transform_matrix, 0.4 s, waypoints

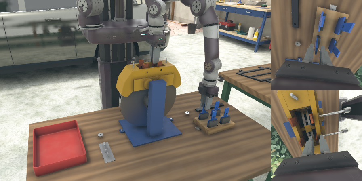R 347 39 1051, 1 0 -100, -100 -1 -1, 22. L 452 296 805, 1 0 -100, 100 1 1, 24. Base. Camera 1196 -398 1377, -82 33 -46, 37 93 1
right matrix: 0.005 -1.000 0.010 0.347 -1.000 -0.005 0.002 0.039 -0.002 -0.010 -1.000 1.051; gripper: 0.022
left matrix: -0.013 1.000 0.010 0.452 1.000 0.013 0.001 0.296 0.001 0.010 -1.000 0.805; gripper: 0.024
base: 0.000 0.000 0.000

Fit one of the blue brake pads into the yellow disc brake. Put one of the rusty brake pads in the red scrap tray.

right matrix: 0.005 -1.000 0.011 0.347 -1.000 -0.005 0.003 0.039 -0.003 -0.011 -1.000 1.051; gripper: 0.000
left matrix: -0.013 1.000 0.005 0.451 1.000 0.013 0.002 0.295 0.002 0.005 -1.000 0.805; gripper: 0.000
